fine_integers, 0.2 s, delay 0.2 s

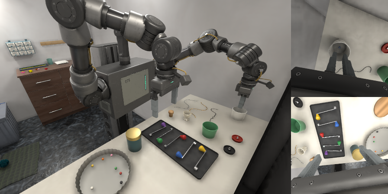R 435 -136 218, 0 0 -100, 0 -100 0, 110. L 627 310 87, 0 0 -100, 0 -100 0, 17. Base. Camera 689 -505 499, -61 64 -47, 74 68 -4
43550,-13597,21829,-31409,-1,-1,11000,62666,31004,8668,-31412,3,76,1719,0,0,0

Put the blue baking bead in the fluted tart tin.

43558,-13608,21826,-31409,0,-2,11000,62680,30983,7421,-31404,2,64,1719,20,0,-2
